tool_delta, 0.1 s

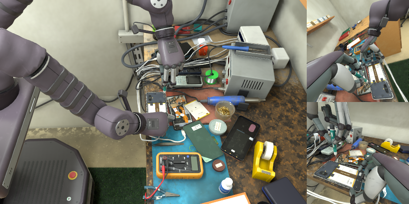R 13 753 522, 3 87 50, 100 -6 4, 37, tips 13 6 133, 15 82 134, 7 35 80, -9 32 70, -22 32 62. L 44 650 619, -1 100 -7, -34 6 94, 3, tips 15 -33 139, 24 -49 140, 7 -54 141, -9 -29 61, -22 -33 54. Camera 1549, 1 78 63, 100 -1 0

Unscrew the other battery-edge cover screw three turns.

R500500500500500500499t500500501i500499500m500500500r500500499l500500500 L498499505500505563497t501492498i499503499m499506497r500500500l500500500
